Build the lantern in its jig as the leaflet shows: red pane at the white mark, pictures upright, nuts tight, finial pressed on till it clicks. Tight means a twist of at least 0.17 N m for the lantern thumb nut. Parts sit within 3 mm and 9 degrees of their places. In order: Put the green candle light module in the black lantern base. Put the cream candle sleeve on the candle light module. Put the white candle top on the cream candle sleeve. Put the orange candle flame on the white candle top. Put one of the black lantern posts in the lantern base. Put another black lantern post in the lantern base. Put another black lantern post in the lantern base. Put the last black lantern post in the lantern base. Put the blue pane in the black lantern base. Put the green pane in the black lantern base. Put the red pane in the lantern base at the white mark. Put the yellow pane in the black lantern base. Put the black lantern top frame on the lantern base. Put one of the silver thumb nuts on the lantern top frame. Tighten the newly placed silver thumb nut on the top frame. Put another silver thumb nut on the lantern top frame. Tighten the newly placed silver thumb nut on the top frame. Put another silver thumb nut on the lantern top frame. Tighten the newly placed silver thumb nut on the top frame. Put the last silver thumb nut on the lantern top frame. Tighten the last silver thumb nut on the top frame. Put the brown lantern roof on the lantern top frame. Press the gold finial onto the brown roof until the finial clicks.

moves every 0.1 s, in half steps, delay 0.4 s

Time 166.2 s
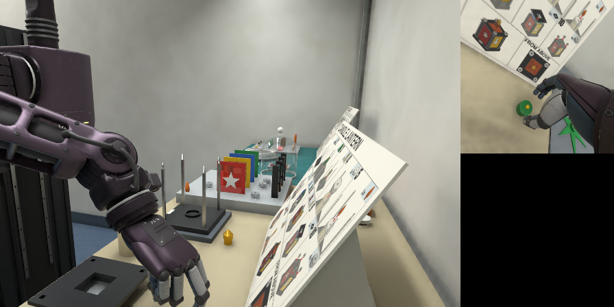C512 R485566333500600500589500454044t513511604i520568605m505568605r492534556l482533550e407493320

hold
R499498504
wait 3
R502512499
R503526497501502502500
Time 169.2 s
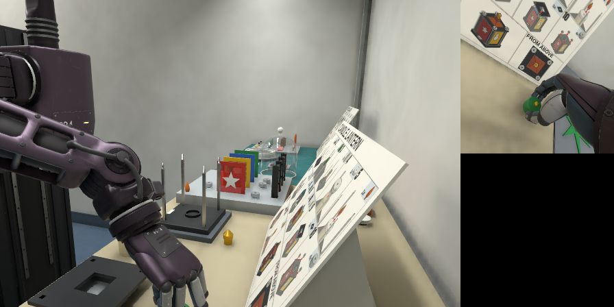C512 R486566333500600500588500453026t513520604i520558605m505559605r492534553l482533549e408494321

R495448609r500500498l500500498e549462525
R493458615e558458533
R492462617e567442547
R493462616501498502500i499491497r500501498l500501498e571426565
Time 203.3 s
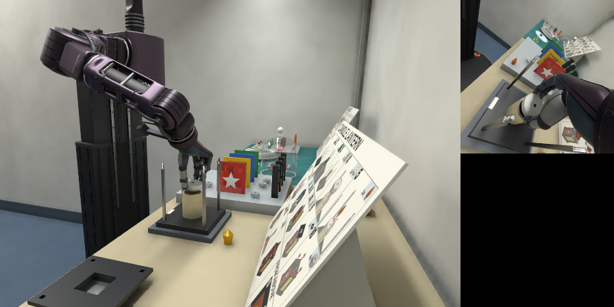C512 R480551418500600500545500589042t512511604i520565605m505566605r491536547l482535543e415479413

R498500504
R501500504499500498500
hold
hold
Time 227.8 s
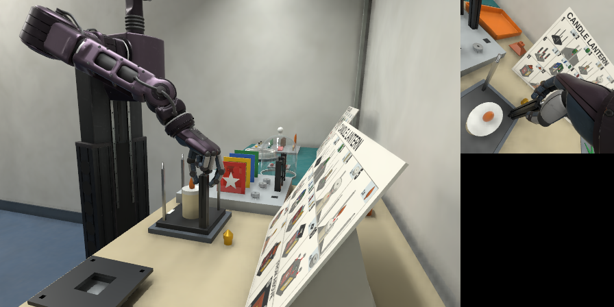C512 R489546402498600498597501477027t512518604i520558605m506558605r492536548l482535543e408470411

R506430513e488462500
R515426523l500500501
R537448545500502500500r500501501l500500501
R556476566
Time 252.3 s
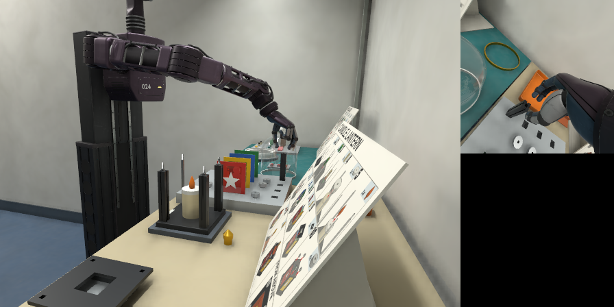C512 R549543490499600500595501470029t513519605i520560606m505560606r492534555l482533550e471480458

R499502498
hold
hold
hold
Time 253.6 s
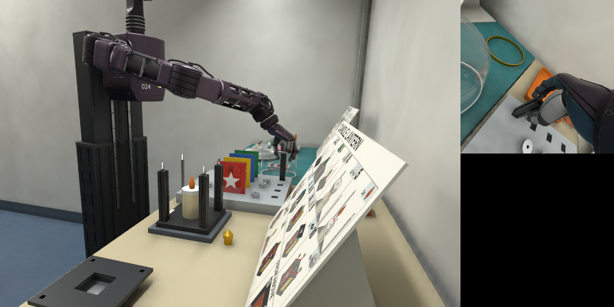C512 R549551490500600500595500470029t513519605i520560606m505560606r492534555l482533550e470491462

Rt500500499i500498499m500494499
R497486502t500506498i499496498m500498498
R497462502t501513496i499494497m499496497r500500498l500500498e498498489
R497432499t502519494i499492497m499495497
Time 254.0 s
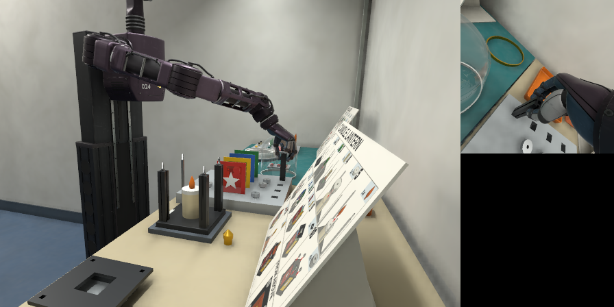C512 R549551490500600500595500470016t513524605i520553606m505553606r492534555l482533550e470491462

R492410496i499492498r500500497l501500498
R482396488m500493498l501500498e497436459
R468394480t502515495m500493497r500500498e489426447
R453404469500500500500i498491497r500500498l500500498e476416434
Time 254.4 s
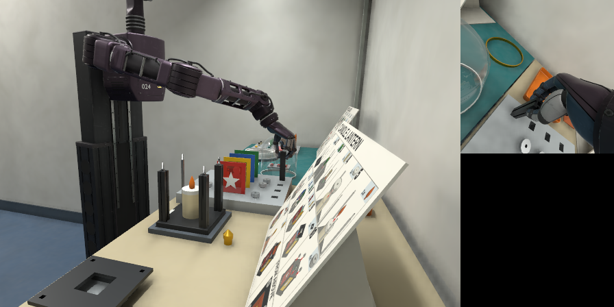C512 R549548490500600500595500470014t513524605i520550605m505551605r492534555l482533550e470490461

R438416457502500499500e462408424
R424434447r500500498l500500498
R414450439502500499500e434430419
R409470435r500500498l500500498e425438423
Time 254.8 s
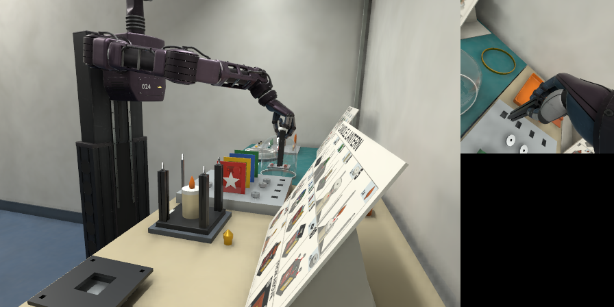C512 R546529488500600500595500470013t513526604i521551606m505551606r492534552l483533547e469480454

R408480434502500499500e418458427
R407486435e409480428
R405488433502500499500r499501499l500501499e403492432
R405488433e393494436
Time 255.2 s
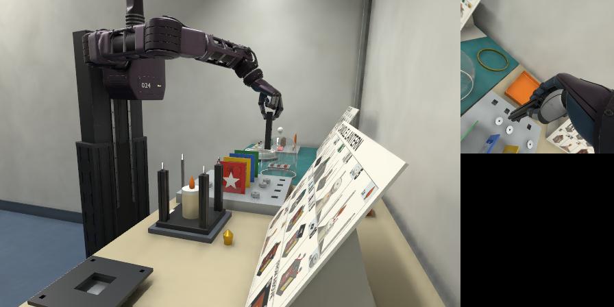C512 R532515478502600501595498470013t513525604i520551606m505551605r492533550l482533545e459465438

R405488433502500499500e386498443
R407490435e383502453
R407490435502500499500r500501499l500501499e374504461
R407490435e368512470
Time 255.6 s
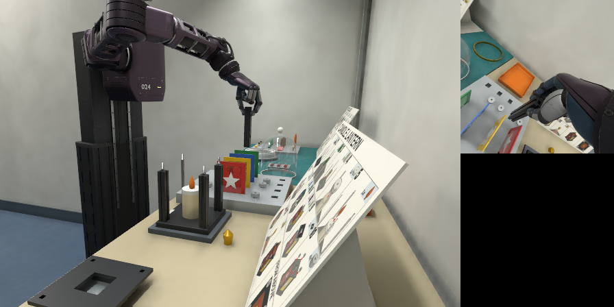C512 R514511464504600501595497470013t513525604i520551606m505551605r492534548l482533544e441459423

R407488435502500499500
R410488437
R417490442
R433496453500500500500
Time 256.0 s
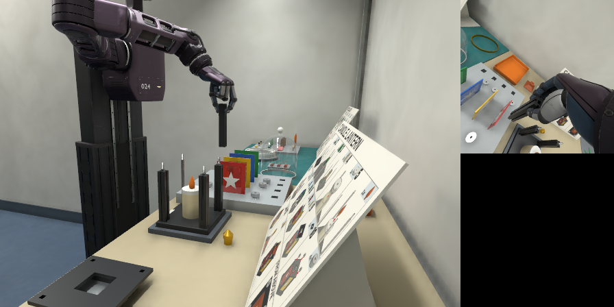C512 R495509450506600502595495470013t513525604i520551606m505551605r491534548l482534543e418459414

R451504465
R472510480
R488512493501500502500
R500510500
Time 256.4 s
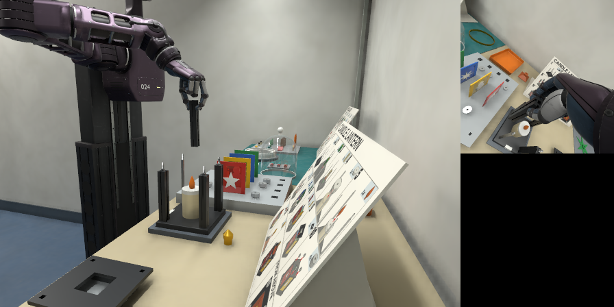C512 R477507437507600503595494470013t513525604i520551606m505551605r491535547l482535543e392463412

hold
R501502502
hold
hold
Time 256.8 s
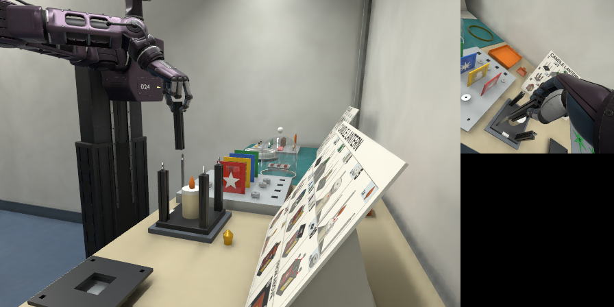C512 R470508432507600504595494470013t513525604i520551606m505551605r491535547l482535543e382465413

hold
hold
R502500503
hold
R502500503
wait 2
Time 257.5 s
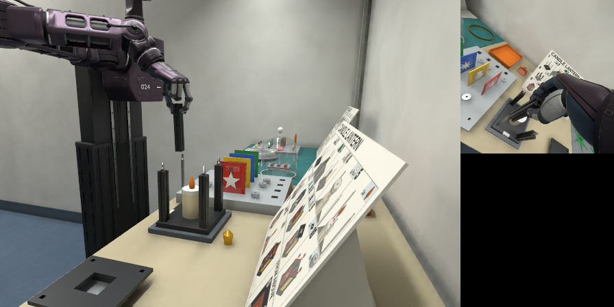C512 R470509432507600504595495470013t513525604i520551606m505551605r491535547l482535543e382465413

R501502502503502493500
R500506500505504489500
R498506501503504491500
hold
hold
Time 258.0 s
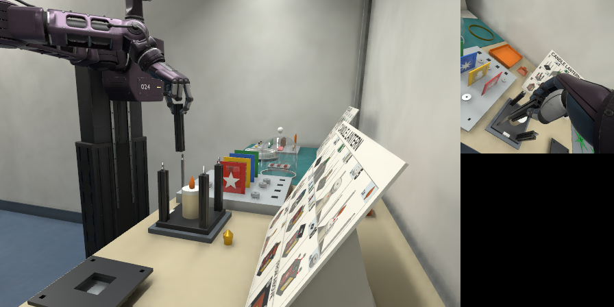C512 R471509432507600504595495470013t513525604i520551606m505551605r491535547l482535543e382465413

Ri498490496r500501500
hold
hold
hold
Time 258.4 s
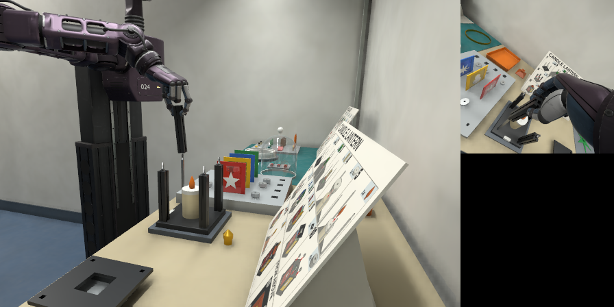C512 R470510432512599506594490468013t513525604i520551606m505551605r491535547l482535543e379467414

R501500502
R501502502
R501506502501500502500
R501508502
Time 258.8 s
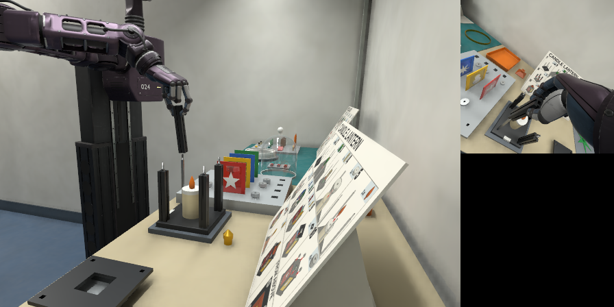C512 R471510432512599506594490468013t513525604i520550605m505551605r492536547l482535542e379467414

R501508502
R501506502
R499506503
R498508501
R498508501
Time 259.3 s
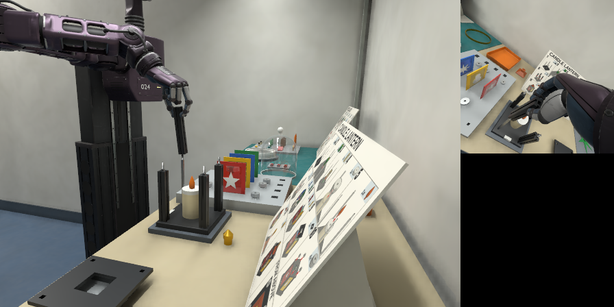C512 R471511432512599506594491468013t513525604i520550605m505551605r492536547l482535542e380467414

R498508501
R499508503
R502510503
R502512503
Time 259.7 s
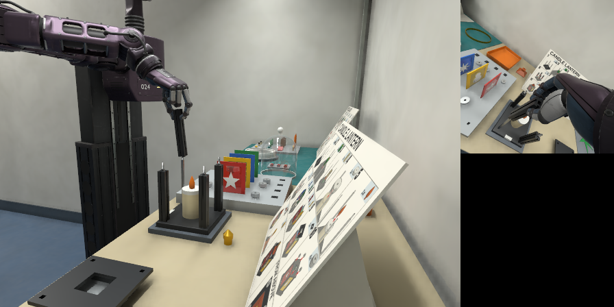C512 R470513432512599506594491468013t513525604i520550605m505551605r492536547l482535542e380467414

R502510503
hold
hold
hold
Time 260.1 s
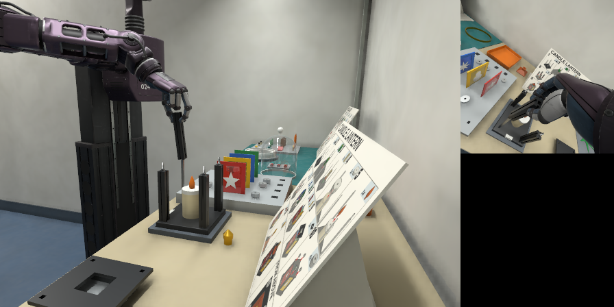C512 R470515432512599506594491468013t513525604i520550605m505551605r492536547l482535542e379468414

R510508508494502509500t502514496i498492497m500495498
R518518510488502518500t501513497m500496499
R518534510489502517500t501512497i499493498
R509544506t501511497
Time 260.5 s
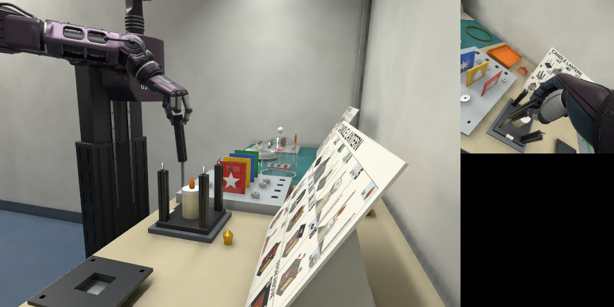C512 R470516432512599506594491468013t513525604i520550605m505551605r492536547l482535542e380468414

R499552503e509514499
R498556501e506512498
R499558503t502510497
R501560502
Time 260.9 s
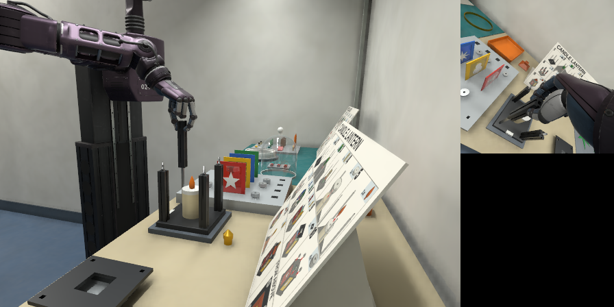C512 R473521433503600501594498467013t512525604i520551606m506551606r492536547l482535542e388468412

R501560502
R499558503i499494498
R499552503m500497499
R499542503
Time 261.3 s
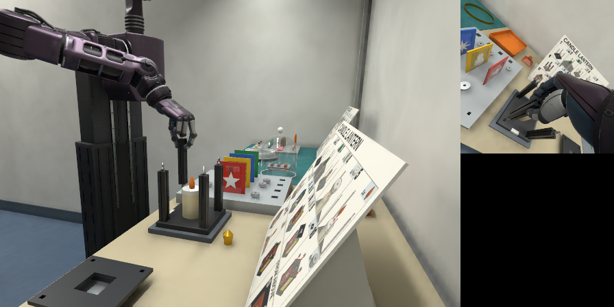C512 R473533433503600501594498467013t513525604i520550606m506551606r492536547l482535542e390471412

R501524502
hold
R501500502
hold
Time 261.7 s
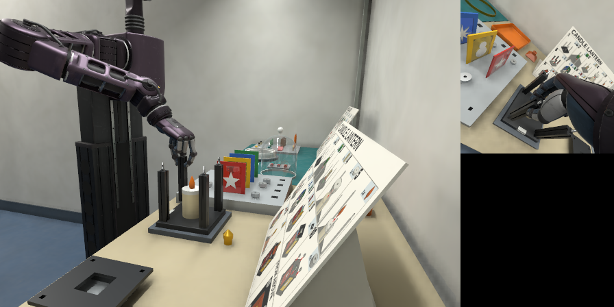C512 R473544433503600501594498467013t513525604i520550606m506551606r492536547l482535542e392476412

hold
Rt501505499i499497499m500498499
Rt500501500i500500501m500499500
Rt500498500i500502500m500502500
Rt500496500i500504500m500505500
Rt500493500i500510499m500510500r500500501l500500501
Ri500508499m500507499r500497503l500499504
Rt500498500r500498505l500499503
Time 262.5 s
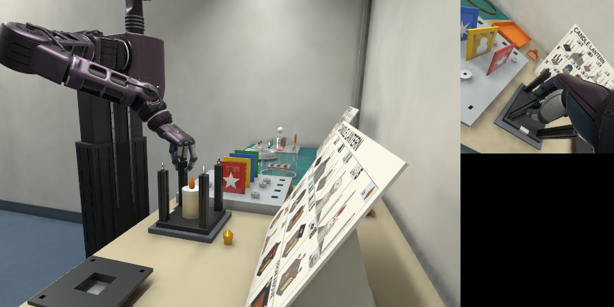C512 R473546433503600501594498467015t513524605i520551606m506552606r492536547l482535542e393478412

Rt500501500i500501500r500499503l501499505
R499484503m499500500r500500502
R499460503r500500502l501499503
R504436507500494500500l500499502
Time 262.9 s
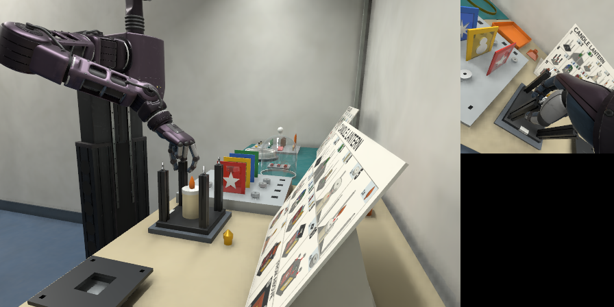C512 R473546433503600501594498467030t513517605i520560605m506560605r492534549l482534545e393478412

R512428518500486500500r500500502l500500501
R526444536500472500500r500500502l500500501e517470496
R541474552498456501500
R552500564498444501500r500500502
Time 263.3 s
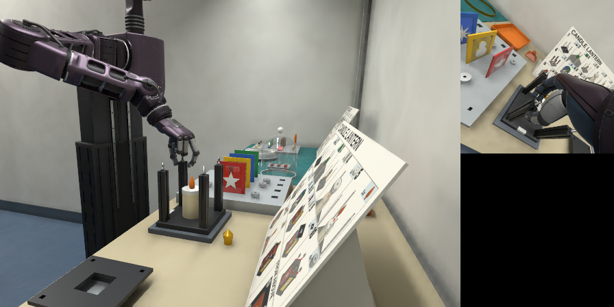C512 R473541433503600501594498467029t513519605i520560606m505560605r492534553l482533549e392476412

R556512571498440501500r500500501
R556514574500438500500
R556514574500436500500
R555512572500438500500
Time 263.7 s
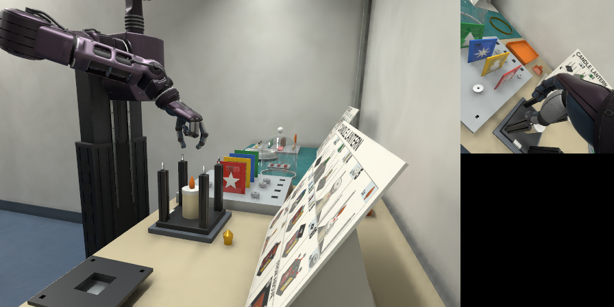C512 R478532440502600500599498489028t513519605i520560606m505560605r492534555l482533550e396471411

R555512572498438501500
R555512572498438501500
R555512572498438501500
R556512573500438500500e591514540
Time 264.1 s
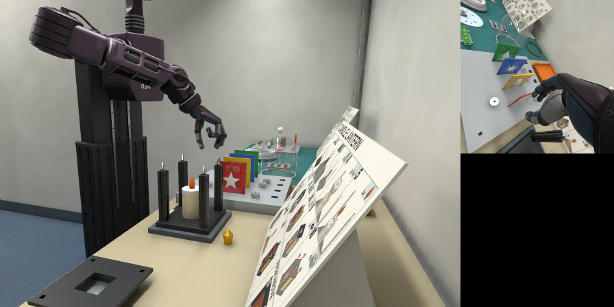C512 R490535455501600501595498533028t513519605i520560606m505560605r492534555l482533550e412470412

R555512572499438498500
R555514572499438498500
R550518568500440500500
R537530557500452500500
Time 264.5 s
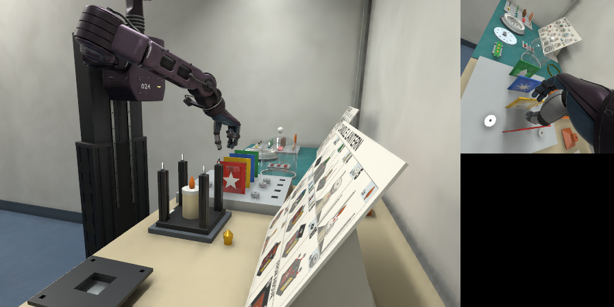C512 R501538469500600500573500569028t513519605i520560606m505560605r492534555l482533550e432468417

R521550536500472500500
R509554518499488498500
R502540506e509522513
R500520500
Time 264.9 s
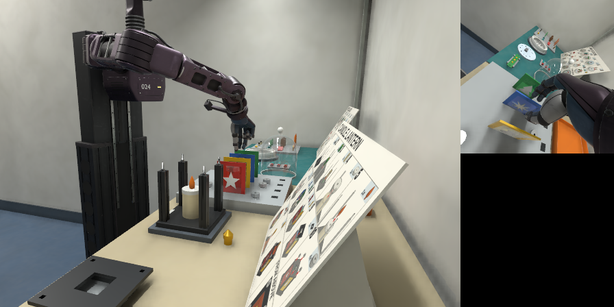C512 R512541482499600500538500593028t513519605i520560606m505560605r492534555l482533550e448476428

hold
R499502503
hold
hold
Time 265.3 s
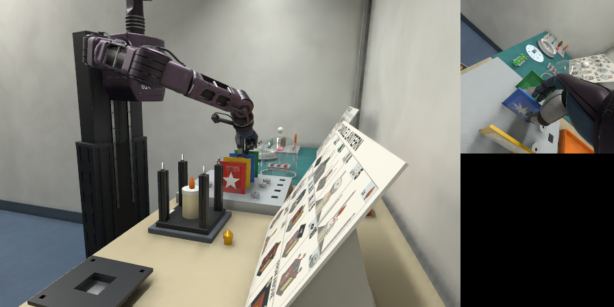C512 R514550485500600500530500595028t513519605i520560606m505560605r492534555l482533550e454485434

hold
hold
R497498502
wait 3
Rt500506500i500494500m500495500
hold
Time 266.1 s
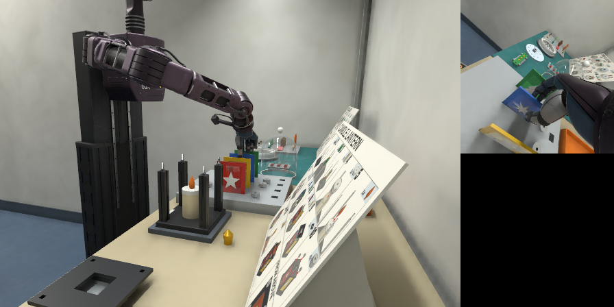C512 R514551485500600500530500595028t513519605i520560606m505560605r492534555l482533550e454485434

Ri500494500m500495500
Rt500505500i500494500m500495500
Rt500505500i500494500m500495500
Rt500505500i500494500m500495500
Rt500505500i500494500m500495500
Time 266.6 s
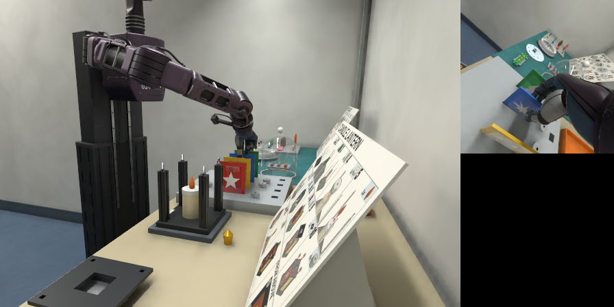C512 R513551485500600500530500595021t513523605i520556606m505557605r492534555l482533550e454485434

Rt500505500i500494500m500495500
Rt500505500i500494500m500495500
Rt500505500m500495500
R499486503t500502499i499496499m500499500
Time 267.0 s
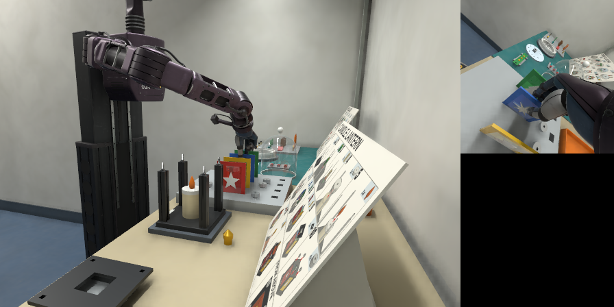C512 R513551485500600500530500595009t513528605i520549606m505551605r492534555l482533550e454485434

R499462503t501516493i497491496m500494496r500500499l500500499
R498428501t504530484i495485493m499488492r500500497l500500498
R497402499t506538475i494480489m499484489l501500498e495442484
R496388493t505536477l501500498e487432480
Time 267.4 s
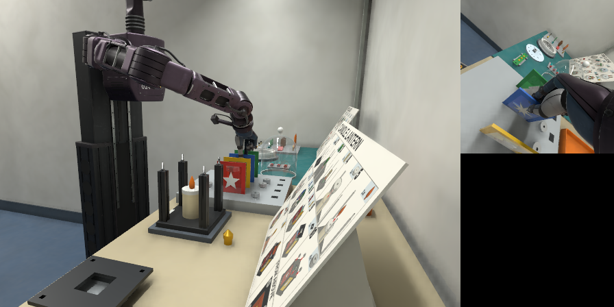C512 R513551485500600500530500595000t513532605i521544606m505545606r492534555l482533550e454485434

R489386483r500500498l501501498e480434477
R480392466503498501500i494480489r500500498e467444472
R469400446r500500498l500500498e452454464
R462420427504500499500e439468459
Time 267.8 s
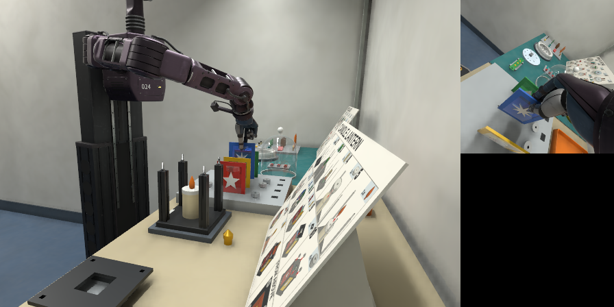C512 R513538485500600500530500595000t513534604i521543606m507544604r492534553l482533548e453477432

R455440414504500499500t507535478r500500498l500500498e432478459
R450460406504500499500
R446474399504500499500
R445486395504500499500r500501498l500501499
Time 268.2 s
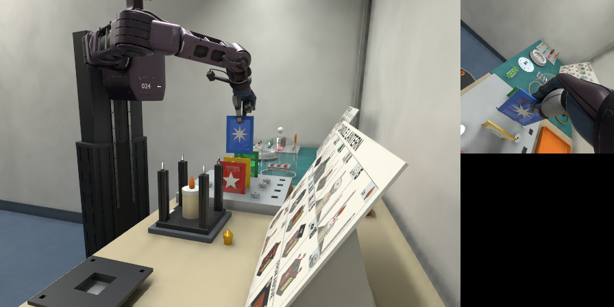C512 R510517478500600501529499596000t512534604i520543606m505544604r492534551l483533546e446465426

R445492395504500499500e432510473
R446494397504500499500e434504479
R448492403e447496485
R455496417503500501500e460494490
